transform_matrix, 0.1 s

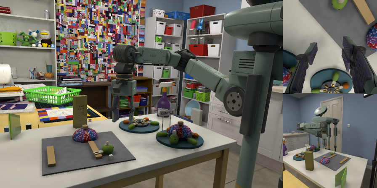R 493 355 119, 0 -1 -100, 73 68 -1, 51. Base. Camera -240 722 365, 84 -51 -18, -51 -86 5
matrix: -0.682 0.732 0.001 0.493 0.732 0.682 -0.009 0.355 -0.008 -0.006 -1.000 0.119; gripper: 0.051
base: 0.000 0.000 0.000

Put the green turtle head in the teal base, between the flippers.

matrix: -0.552 0.834 0.003 0.481 0.834 0.552 -0.004 0.378 -0.006 0.000 -1.000 0.114
